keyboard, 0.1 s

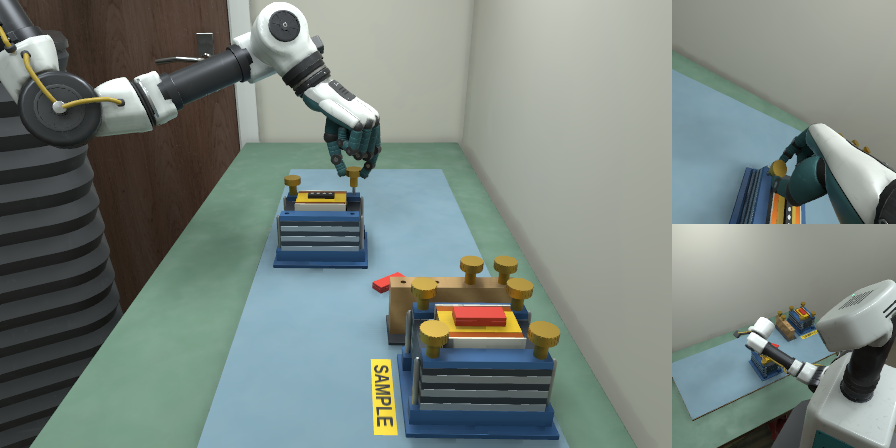R 24 264 786, 0 100 0, 96 0 -29, 10, tips 15 30 124, 16 63 125, 7 45 63, -10 43 56, -22 42 51. Base. Camera 398, -1 41 91, 100 1 0

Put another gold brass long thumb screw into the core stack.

> a1 f2 x10
